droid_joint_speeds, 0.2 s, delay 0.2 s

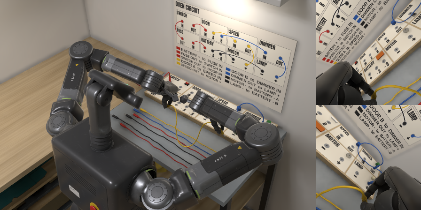R joints 115 29 -106 110 64 -81 81, 515 -102 139, 0 -18 -98, 100 -1 0, 0, tips 14 37 124, 16 57 125, 7 44 67, -10 42 59, -21 40 54. L joints 115 39 -103 119 63 -85 79, 489 146 154, 1 19 -98, -100 -1 -1, 1, tips 13 -32 125, 16 -52 126, 7 -44 67, -10 -41 60, -22 -40 54. Torso joints 224. Base. Camera -402 -664 1186, 54 53 -65, 67 -74 -5

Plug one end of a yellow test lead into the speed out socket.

[-0.26, -0.03, 0.24, -0.71, 0.23, 0.63, -0.32, 1.00, 0.000, 0.000, 0.000, 0.000, 0.000, 0.000, 0.000, 0.000, 0.000, 0.000, 0.000, 0.000, 0.000, 0.000, 0.000, -0.17, -0.22, 0.17, -0.49, 0.07, 0.52, 0.10, 1.00, 0.000, -0.010, -0.005, 0.005, 0.011, -0.005, 0.000, -0.002, -0.007, -0.005, -0.005, -0.005, -0.001, 0.000, -0.006, 0.006, 0.000, 0.000, 0.00]
